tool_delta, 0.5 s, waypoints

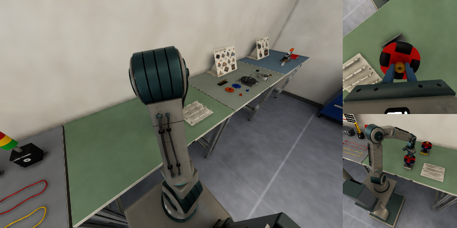R -48 489 525, 0 100 1, -98 0 -19, 28. Base. Camera 633, 0 69 73, 100 0 0

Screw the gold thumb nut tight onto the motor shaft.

R501497499501500529489 B500500500
